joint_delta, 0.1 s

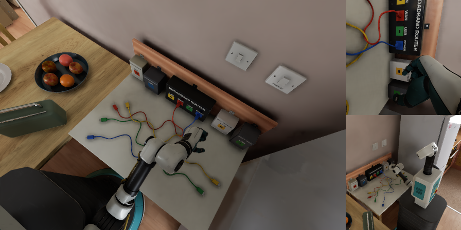R joints 18 -1 101 -15 -62 -46, 571 -304 114, 36 -64 -68, 87 49 0, 32, tips 15 14 125, 15 79 125, 6 43 74, -10 40 66, -22 39 59. Torso joints 353. Base. Camera 325 -263 787, 38 17 -91, 55 -83 7

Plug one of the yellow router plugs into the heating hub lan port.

R500503498504501501499t500500500i500500500m500500500r500500500l500500500 B513490490
